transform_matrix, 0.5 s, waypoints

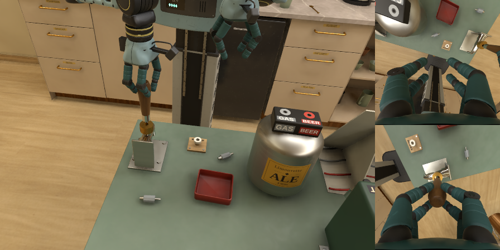R 524 -6 1072, 0 0 -100, 99 -14 0, 11, tips 19 -14 130, 19 14 130, -19 12 130, -19 -13 130. L 424 194 1160, 0 0 -100, 40 -91 0, 36, tips 19 26 131, 19 -26 131, -19 -26 131, -19 26 131. Camera 1074 232 1464, -74 -16 -65, -25 97 4
right matrix: 0.140 0.990 0.000 0.524 0.990 -0.140 0.001 -0.006 0.001 0.000 -1.000 1.072; gripper: 0.011; thumb: 0.019 -0.014 0.130; index: 0.019 0.014 0.130; middle: -0.019 0.012 0.130; ring: -0.019 -0.013 0.130
left matrix: 0.914 0.405 0.003 0.424 0.405 -0.914 -0.002 0.194 0.002 0.003 -1.000 1.160; gripper: 0.036; thumb: 0.019 0.026 0.131; index: 0.019 -0.026 0.131; middle: -0.019 -0.026 0.131; ring: -0.019 0.026 0.131

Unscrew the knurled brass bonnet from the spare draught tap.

right matrix: -0.636 0.772 -0.001 0.524 0.772 0.636 -0.001 -0.006 0.000 -0.001 -1.000 1.077; gripper: 0.000; thumb: 0.019 -0.006 0.127; index: 0.019 -0.001 0.124; middle: -0.019 -0.002 0.124; ring: -0.019 0.001 0.124
left matrix: 0.915 0.405 0.003 0.423 0.405 -0.915 -0.001 0.194 0.002 0.002 -1.000 1.160; gripper: 0.037; ring: -0.019 0.027 0.131
